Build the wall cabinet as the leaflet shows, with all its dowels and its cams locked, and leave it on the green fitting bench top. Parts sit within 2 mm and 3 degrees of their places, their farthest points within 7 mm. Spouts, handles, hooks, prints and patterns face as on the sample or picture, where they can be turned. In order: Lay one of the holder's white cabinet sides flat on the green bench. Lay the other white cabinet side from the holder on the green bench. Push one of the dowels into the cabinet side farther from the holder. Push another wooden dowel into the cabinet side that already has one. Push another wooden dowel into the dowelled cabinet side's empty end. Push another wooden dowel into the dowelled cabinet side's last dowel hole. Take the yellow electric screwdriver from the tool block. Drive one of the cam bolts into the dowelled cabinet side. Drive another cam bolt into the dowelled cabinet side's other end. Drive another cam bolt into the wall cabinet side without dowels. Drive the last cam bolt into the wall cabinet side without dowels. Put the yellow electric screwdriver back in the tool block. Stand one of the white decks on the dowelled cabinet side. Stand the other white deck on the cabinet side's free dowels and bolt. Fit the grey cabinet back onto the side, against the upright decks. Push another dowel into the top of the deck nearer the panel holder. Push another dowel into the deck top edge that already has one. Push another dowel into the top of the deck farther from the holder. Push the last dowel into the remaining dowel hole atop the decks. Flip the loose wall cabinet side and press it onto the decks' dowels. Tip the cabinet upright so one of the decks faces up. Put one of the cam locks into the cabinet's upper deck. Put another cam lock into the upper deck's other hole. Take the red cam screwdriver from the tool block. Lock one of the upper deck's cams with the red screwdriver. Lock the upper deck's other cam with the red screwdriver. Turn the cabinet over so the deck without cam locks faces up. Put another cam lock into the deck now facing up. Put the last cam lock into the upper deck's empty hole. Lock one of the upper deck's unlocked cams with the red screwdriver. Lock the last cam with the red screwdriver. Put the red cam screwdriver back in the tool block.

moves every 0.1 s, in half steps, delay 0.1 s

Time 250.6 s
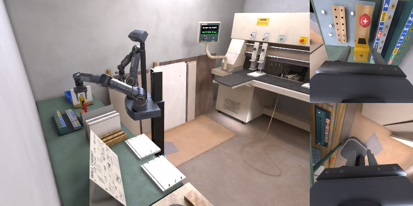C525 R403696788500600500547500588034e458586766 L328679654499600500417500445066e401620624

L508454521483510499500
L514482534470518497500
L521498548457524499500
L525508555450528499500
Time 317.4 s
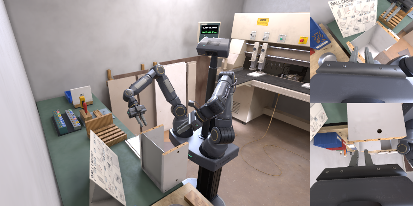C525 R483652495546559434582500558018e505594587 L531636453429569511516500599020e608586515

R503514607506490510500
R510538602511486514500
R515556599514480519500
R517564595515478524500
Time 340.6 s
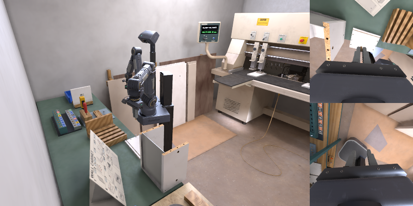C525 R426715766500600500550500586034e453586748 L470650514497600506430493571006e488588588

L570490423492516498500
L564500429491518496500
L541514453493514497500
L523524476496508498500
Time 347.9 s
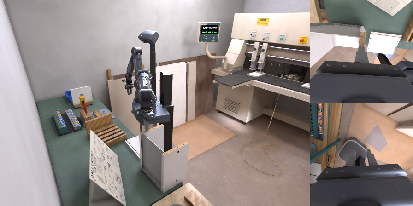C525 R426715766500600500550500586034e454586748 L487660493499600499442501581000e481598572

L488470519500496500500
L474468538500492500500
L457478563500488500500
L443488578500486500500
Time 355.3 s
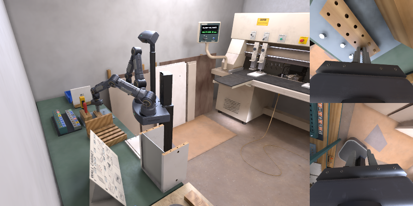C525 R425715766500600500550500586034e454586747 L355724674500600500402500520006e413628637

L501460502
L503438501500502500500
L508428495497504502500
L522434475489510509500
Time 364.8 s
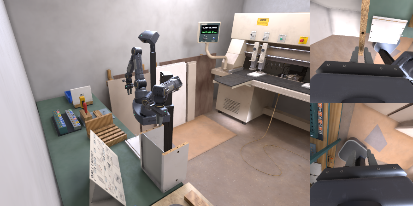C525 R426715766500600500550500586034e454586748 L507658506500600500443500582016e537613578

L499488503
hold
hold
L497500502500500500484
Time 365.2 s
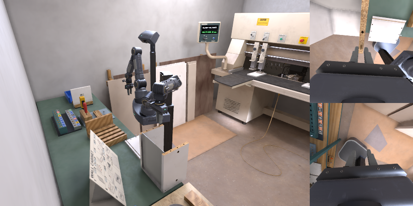C525 R426715766500600500550500586034e453586748 L507655506500600500443500582016e536612578

hold
hold
hold
hold
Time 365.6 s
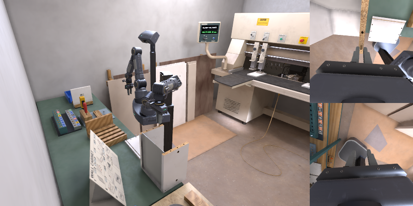C525 R426715766500600500550500586034e453586748 L507656506500600500443500582004e536612578

L499500503
hold
L499508503
L499516503
L499522503
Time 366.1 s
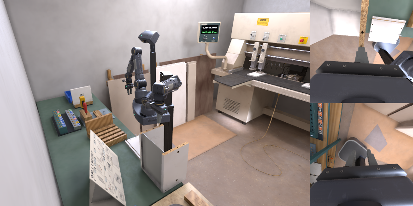C525 R426715766500600500550500586034e454586748 L507656506500600500443500582000e536612578

L499524503
L499528503
L499530503e513518494
L499524503500500500500
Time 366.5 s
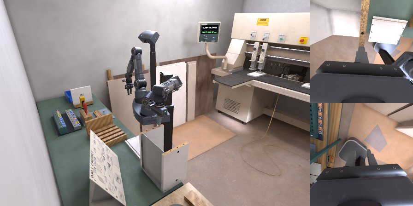C525 R426715766500600500550500586034e453586748 L507659506500600500443500582000e537613578

hold
hold
hold
hold
L499500503
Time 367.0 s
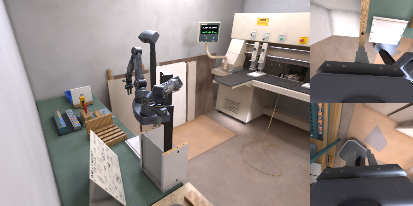C525 R426715766500600500550500586034e453586748 L507660506500600499443501582000e538614578

L497482507502498499520
L481468519500496500500
L464466537500494500500
L443474557500490500500
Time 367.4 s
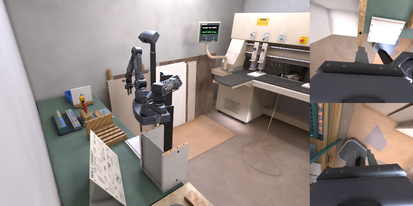C525 R426715765500600500550500586034e454586748 L504656509500600500441500581000e537612579

L429482571500488500500e493472530
L422488579500486500500e494476532
L424496583500486500500e495480529
L425502584500488500500e497482525
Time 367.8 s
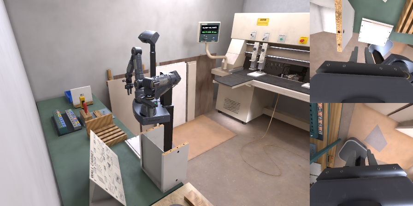C525 R426715766500600500550500586034e454586748 L490652523500600499434501575020e535606586

L425506587501488502500e498486520
L427510588501488502500e495490515
L427514588501488502500e492490510
L429516587501490502500e489490505
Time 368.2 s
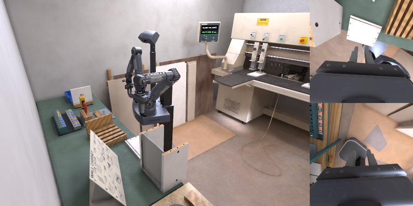C525 R426715766500600500550500586034e454586748 L474654542500600499427501569020e535602591

L431516586501490502500e484488501
L431520586500490500500e478486499
L429522587500490500500e472484496
L429524587501490502500e465482493
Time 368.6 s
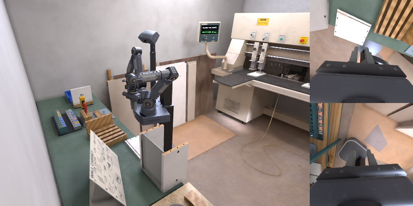C525 R426715766500600500550500586034e454586748 L462658557501600499423501564020e531600592

L431524586501490502500e460480492
L431526586501490502500
L431528586501492502500
L430530584501492502500
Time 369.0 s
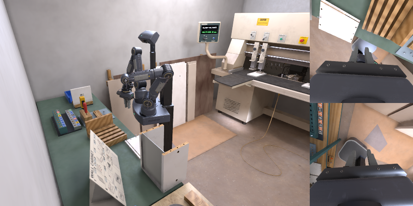C525 R426715766500600500550500586034e454586748 L445664578501600499418501557020e523595591

L428530585501492502500
L430530584501492502500
L430532584501492502500
L430532581501492502500
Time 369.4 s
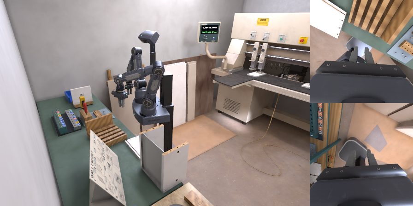C525 R426715766500600500550500586034e454586748 L430671596501600499414501551020e506589592

L429532579501492502500
L428532578501492502500
L428534581501492502500
L425534580499492503500
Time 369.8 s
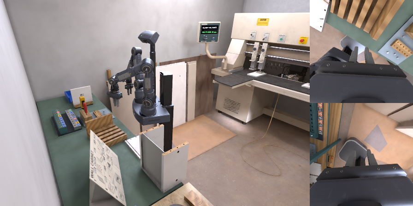C525 R426715766500600500550500586034e454586748 L416678613501600500411501546020e486585596

L426534577498492501500
L426536577500492500500
L426538577501490502500e411514558
L425538575501490502500
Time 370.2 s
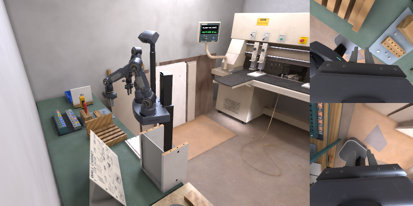C525 R425715766500600500550500586034e454586748 L400686629501600499408502540020e464586606

L425536575501492502500
L422536572499492503500
L422538572499492503500
L423538569501492502500
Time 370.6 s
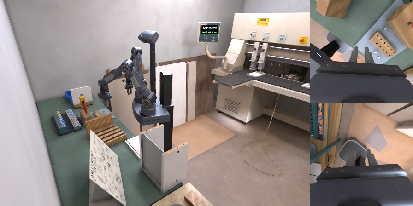C525 R425715766500600500550500586034e454586748 L384694645501600499406501533020e446592619

L420538569501492502500
L419538567499492503500
L418538565499492503500
L418538561501492502500
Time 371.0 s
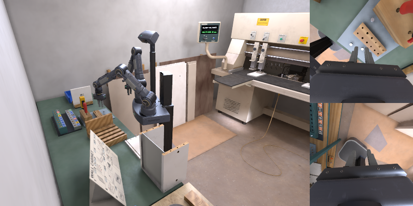C525 R425715766500600500550500586034e454586748 L367703659501600499404501527020e431604632

L417538559501492502500
L419536555499492503500
L424538552498492501500
L447538536500494500500
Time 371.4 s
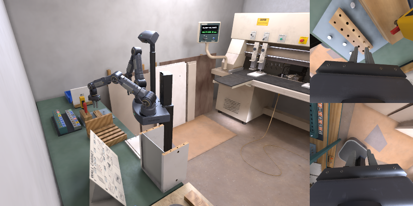C525 R425715766500600500550500586034e454586748 L350711672501600499402501521020e418622643

L474536519
L490520506
hold
hold
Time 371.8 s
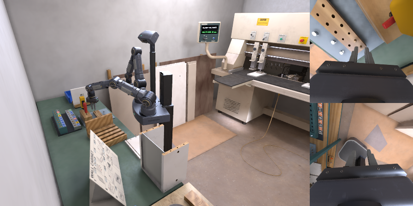C525 R425715766500600500550500586034e454586747 L344717675501600500402501519020e413636647

L501500502
hold
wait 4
L504500502
hold
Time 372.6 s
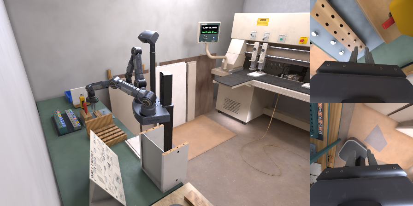C525 R425715766500600500550500586034e454586748 L344717675501600500402501520020e413636647

hold
L501500502
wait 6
L503512505501498502500
L504524507
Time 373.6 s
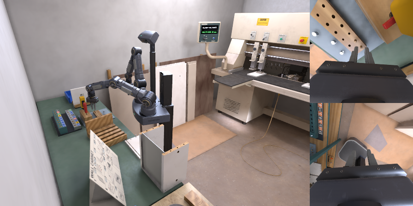C525 R425715766500600500550500586034e454586748 L344717675501600500402501519020e413635647

L503528505
L502524503498500501480
L501516502
hold
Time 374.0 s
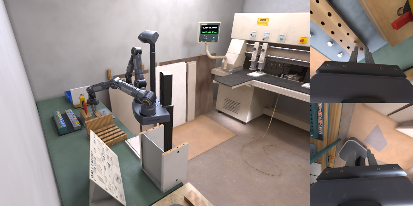C525 R425715766500600500550500586034e454586748 L345723676500600500402500519020e412637647

L501502502
hold
hold
hold
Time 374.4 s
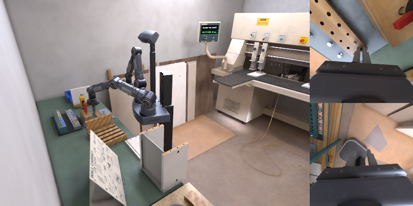C525 R425715766500600500550500586034e454586748 L345723676500600500402500519006e412637648

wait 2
L501482502
L501462502
L501442502
L506430501500502500500
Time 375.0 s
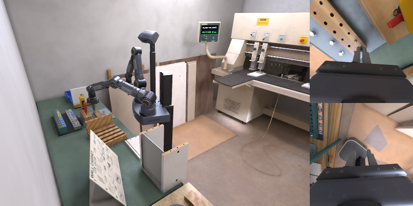C525 R425715766500600500550500586034e454586748 L345718675500600500402500519006e413635647

L525432491500510500500
L547440478500518500500
L562442456500522500500
L567448441499522498500
